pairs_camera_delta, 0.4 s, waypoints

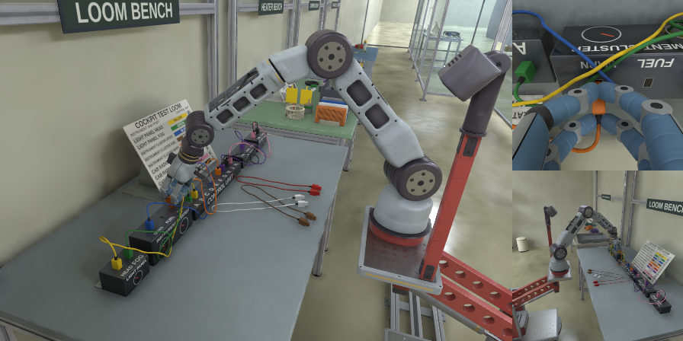R -254 78 1081, -41 75 51, -33 40 -85, 0, tips 18 -4 146, 18 7 147, -18 9 147, -18 -8 147. Base. Camera 679, 4 -90 -44

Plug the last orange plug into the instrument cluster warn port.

position x=+5 y=+6 z=+1 thumb thumb_x=+0 thumb_y=+11 thumb_z=-5 index index_x=+0 index_y=-17 index_z=-8 middle middle_x=+0 middle_y=-20 middle_z=-9 ring ring_x=+0 ring_y=+19 ring_z=-9 | base forward=+0 left=+0 turn_left=+0.0
